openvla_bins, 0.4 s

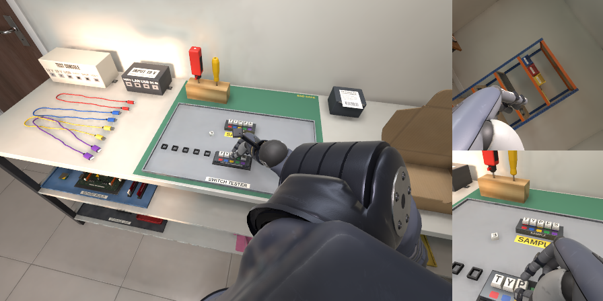R 29 7 746, -53 43 73, 24 -75 62, 4, tips 16 32 125, 16 58 126, 6 44 68, -10 41 61, -22 40 55. L -600 42 74, -61 -68 40, 79 -46 42, 96, tips 15 12 123, 21 -106 124, 4 -106 125, -13 -107 122, -28 -104 102. Base. Head -52 50. Camera 1480, 0 -64 -77

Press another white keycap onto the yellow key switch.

128 129 131 128 129 129 0 128 128 128 128 128 128 128 128 128 128 128 128 128 128 128 128 128 128 128 128 128 255 128 128 128 128 128 128 128 128 128 128 128 128 128 128 128 128 128 128 128 128
